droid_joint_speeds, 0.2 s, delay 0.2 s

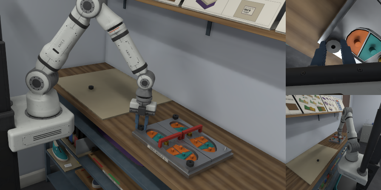R joints 47 26 119 0 35 -89, 371 -328 54, 0 1 -100, 67 -74 -1, 27. Torso joints 508. Base. Camera -442 -1271 763, 59 69 -41, 78 -62 9

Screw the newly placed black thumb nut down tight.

[0.02, 0.02, -0.03, 0.02, 0.03, 2.05, 1.00, 0.000, 0.000, 0.000, 0.00]
